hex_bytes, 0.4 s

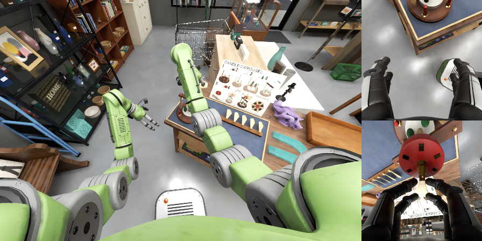R 107 479 594, 42 86 29, -53 -2 85, 15, tips 18 -15 147, 18 16 146, -18 16 147, -18 -15 146. L -193 610 437, 40 89 23, 56 -3 -83, 126, tips 18 74 147, 18 -74 147, -18 -74 147, -18 74 147. Base. Camera 737, 0 82 57, 100 0 0

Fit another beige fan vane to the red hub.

7056597B579986F73FD268007E780080081A8008008188008007E37FF7FB7FC7FF800800800000800800800800800800800800800800800800800800800
